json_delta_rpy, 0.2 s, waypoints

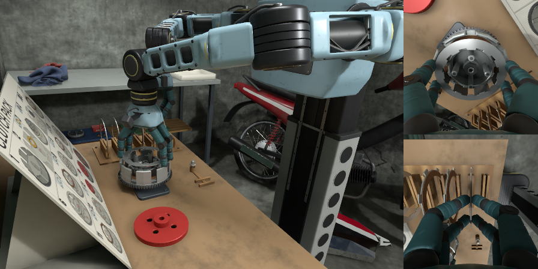R 370 -253 115, 0 0 -100, -100 0 0, 1, tips 19 -8 131, 19 9 131, -19 8 132, -19 -8 132. L 483 -53 77, -1 -1 -100, 70 -72 0, 100, tips 18 58 132, 19 -58 132, -19 -58 133, -19 58 133. Base. Camera 689 562 391, -47 -80 -37, -87 49 6

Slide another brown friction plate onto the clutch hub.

{"right": {"position": {"x": 0.3, "y": -0.1, "z": -0.5}, "rotation": {"roll": 0.3, "pitch": -0.1, "yaw": 0.1}, "grip": 0.00, "thumb": {"thumb_x": 0.0, "thumb_y": 7.5, "thumb_z": -4.4}, "index": {"index_x": 0.0, "index_y": -12.5, "index_z": -6.9}, "middle": {"middle_x": 0.0, "middle_y": -14.9, "middle_z": -8.1}, "ring": {"ring_x": 0.0, "ring_y": 14.9, "ring_z": -8.6}}, "left": {"position": {"x": 0.3, "y": -0.1, "z": 0.3}, "grip": 0.77, "thumb": {"thumb_x": 0.0, "thumb_y": -3.5, "thumb_z": 0.5}, "index": {"index_x": 0.5, "index_y": 4.5, "index_z": 1.0}, "middle": {"middle_x": 0.5, "middle_y": 4.0, "middle_z": 1.0}, "ring": {"ring_x": 0.5, "ring_y": -5.0, "ring_z": 1.0}}, "base": {"forward": -0.5, "left": 0.3, "turn_left": -0.1}}
